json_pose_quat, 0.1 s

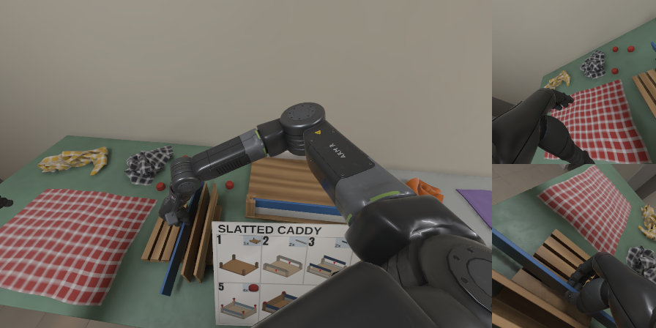R 405 30 79, -11 -23 -97, 43 86 -25, 4, tips 15 37 124, 21 56 125, 5 56 125, -13 54 122, -27 53 109. L 401 339 313, 0 0 -100, -98 17 0, 96, tips 15 12 123, 21 -106 124, 4 -106 125, -13 -107 122, -28 -104 102. Base. Head -25 45. Camera 65 -32 628, 64 -30 -71, -42 -91 0
{"right": {"position": [0.405, 0.030, 0.079], "rotation": [0.029, -0.228, -0.965, 0.125], "gripper": 0.004, "thumb": [0.015, 0.037, 0.124], "index": [0.021, 0.056, 0.125], "middle": [0.005, 0.056, 0.125], "ring": [-0.013, 0.054, 0.122], "little": [-0.027, 0.053, 0.109]}, "left": {"position": [0.401, 0.339, 0.313], "rotation": [0.002, -0.642, 0.766, -0.001], "gripper": 0.096, "thumb": [0.015, 0.012, 0.123], "index": [0.021, -0.106, 0.124], "middle": [0.004, -0.106, 0.125], "ring": [-0.013, -0.107, 0.122], "little": [-0.028, -0.104, 0.102]}, "base": [0.000, 0.000, 0.000], "head": [-0.438, 0.784]}

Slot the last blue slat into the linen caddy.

{"right": {"position": [0.407, 0.033, 0.084], "rotation": [0.028, -0.224, -0.967, 0.117], "gripper": 0.000, "thumb": [0.016, 0.049, 0.120], "index": [0.021, 0.050, 0.123], "middle": [0.005, 0.051, 0.123], "ring": [-0.012, 0.051, 0.120]}, "left": {"rotation": [0.003, -0.642, 0.766, 0.000]}}
